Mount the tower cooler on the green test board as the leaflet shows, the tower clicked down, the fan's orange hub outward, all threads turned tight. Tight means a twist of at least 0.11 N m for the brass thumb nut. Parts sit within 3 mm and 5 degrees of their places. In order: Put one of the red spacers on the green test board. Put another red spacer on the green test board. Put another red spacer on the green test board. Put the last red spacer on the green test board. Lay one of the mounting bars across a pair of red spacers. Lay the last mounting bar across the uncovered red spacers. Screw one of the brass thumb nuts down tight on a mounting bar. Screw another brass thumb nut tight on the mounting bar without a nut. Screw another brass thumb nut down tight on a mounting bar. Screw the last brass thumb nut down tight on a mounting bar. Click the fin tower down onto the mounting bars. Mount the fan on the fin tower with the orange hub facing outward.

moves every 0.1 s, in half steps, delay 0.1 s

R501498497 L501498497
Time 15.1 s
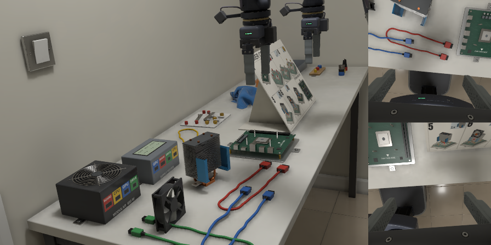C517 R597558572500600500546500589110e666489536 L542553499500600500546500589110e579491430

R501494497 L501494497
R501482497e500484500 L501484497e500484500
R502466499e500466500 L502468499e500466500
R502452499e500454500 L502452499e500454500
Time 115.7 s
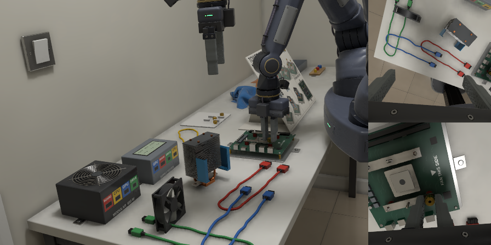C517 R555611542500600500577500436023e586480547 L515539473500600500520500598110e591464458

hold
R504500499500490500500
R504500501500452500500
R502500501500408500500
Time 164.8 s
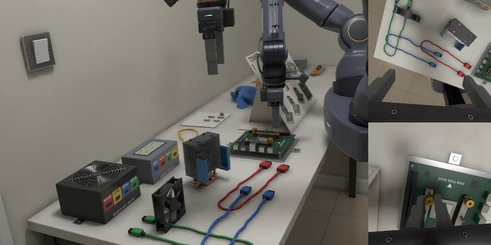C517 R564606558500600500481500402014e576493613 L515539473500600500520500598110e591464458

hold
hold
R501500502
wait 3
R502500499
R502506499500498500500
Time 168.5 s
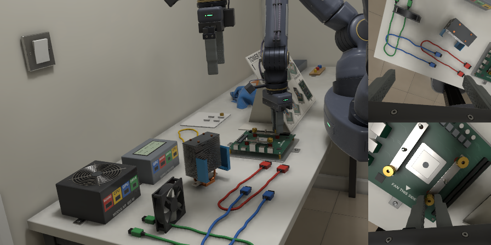C517 R565611558500600500485501599014e577482592 L515539473500600500520500598110e591464458

R499498498500626500500
R500498500501622502500e510486454
R500498500501624502500
R498498501500626500500
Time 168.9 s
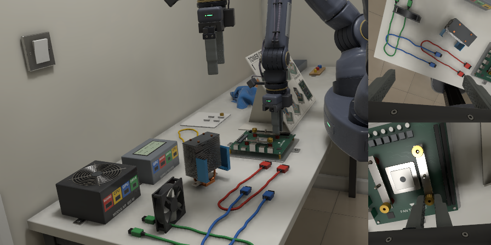C517 R565611558500600500567500575014e579479582 L515539473500600500520500598110e591464458

R498498501500626500500
R498498501500626500500
R499498502502624499500
R499498502502622499500
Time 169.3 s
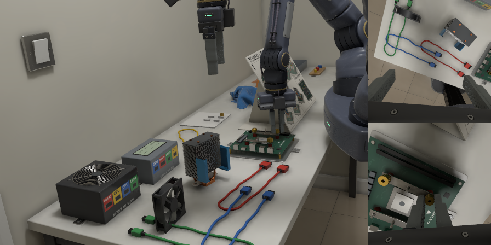C517 R564611557500600499600500493014e581477573 L515539473500600500520500598110e591464458

R499498502502616499510e517498441
R501498502501574502508
R501498502501530502500
hold
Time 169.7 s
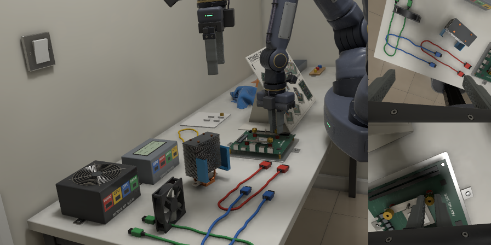C517 R564611558500600500568500426014e584476563 L515539473500600500520500598110e591464458

R502498501500490500500
R505500503500448500500
R507500504500404500500
R505500503500380500500
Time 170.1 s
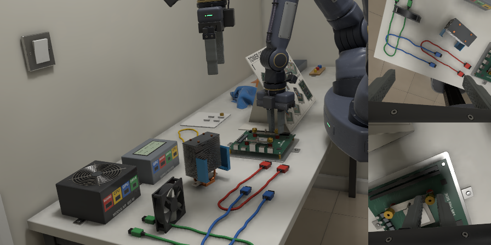C517 R564611558500600500576500435022e584476564 L515539473500600500520500598110e591464458

R502498501500376500500
R502498501500376500500
R502498501500378500500
R502500501500376500500
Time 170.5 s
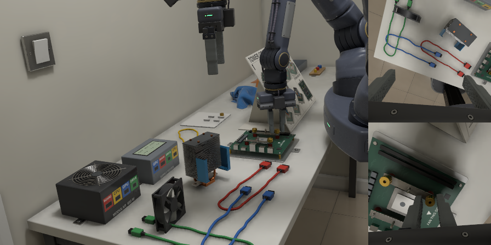C517 R564611558500600500599500517022e582477571 L515539473500600500520500598110e591464458

R500500500500376500500e486510547
R502500499500378500500
R502498501500378500500
R502498501500378500500
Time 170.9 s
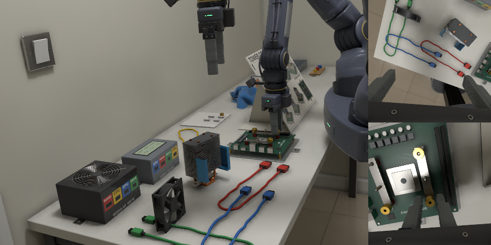C517 R564611558500600500549500587022e580478580 L515539473500600500520500598110e591464458

R501500502500378500500
R502500501500376500500
R502500499500376500500e487522553
R502498499500378500500
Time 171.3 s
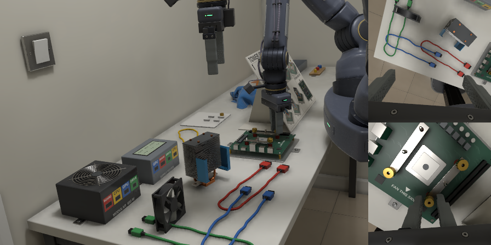C517 R564611558500600500462500593022e577481589 L515539473500600500520500598110e591464458

R501500502500376500500
R502500501500374500500
R502500499500376500500
R502498499500376500500
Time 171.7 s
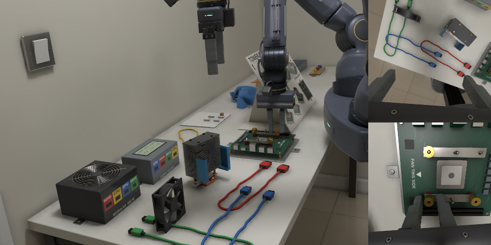C517 R564611558500600500404500529022e575486599 L515539473500600500520500598110e591464458

R502498499500376500500
R502500501500378500500
R502500501500376500500
R502500501500374500500
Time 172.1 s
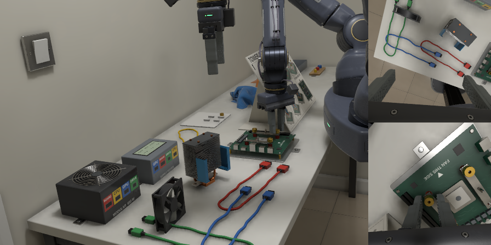C517 R564611558500600500417500444022e574490605 L515539473500600500520500598110e591464458

R502498499500384500487e495522528
R502498499500422500500
hold
R502500499500496500500
